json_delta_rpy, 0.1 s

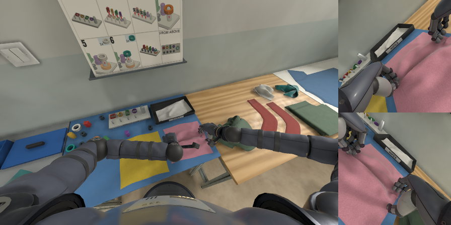R 443 -215 16, 2 3 -100, 87 48 3, 41, tips 15 19 125, 21 74 125, 4 75 125, -12 75 122, -28 77 110. L 389 -22 14, 3 -2 -100, -99 -17 -3, 0, tips 17 -47 121, 22 -58 125, 5 -55 123, -12 -53 122, -28 -55 109. Base. Head 0 52. Camera 124 1 660, 62 0 -79, 0 -100 0

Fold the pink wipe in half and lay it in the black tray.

{"right": {"grip": 0.41}}
